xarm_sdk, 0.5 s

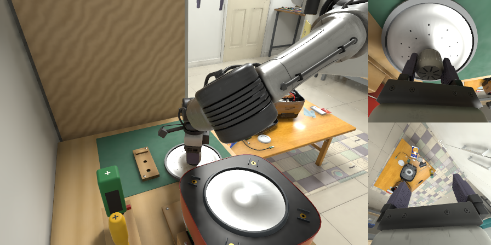R 472 -339 411, 6 7 -100, 100 6 6, 94. L 393 269 36, 0 0 -100, 15 -99 0, 52. Base. Camera 257 856 558, 23 -80 -55, -96 -27 -1
right.set_servo_cartesian([472.3, -339.0, 411.0, 176.3, -3.8, 93.5])
right.set_gripper_position(850)
left.set_servo_cartesian([392.6, 268.5, 36.0, 179.9, -0.1, 8.4])
left.set_gripper_position(467)
base.move(0.0, 0.0, 0.0)

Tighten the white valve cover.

right.set_servo_cartesian([472.5, -338.8, 411.1, 176.3, -3.8, 93.5])
left.set_servo_cartesian([393.6, 269.0, 34.8, 179.9, -0.1, -48.2])
left.set_gripper_position(379)
base.move(-0.1, -0.1, 0.0)
